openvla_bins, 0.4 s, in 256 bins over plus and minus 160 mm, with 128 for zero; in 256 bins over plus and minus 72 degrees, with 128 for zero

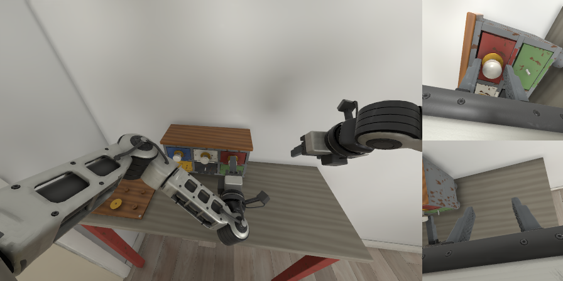R 282 40 420, 7 30 95, 99 7 -9, 62. L 77 84 509, 12 -61 78, 5 79 61, 38. Base. Camera 527, 0 -79 -62

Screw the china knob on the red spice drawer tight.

128 128 128 128 128 128 145 128 128 128 127 136 118 100 128 128 128
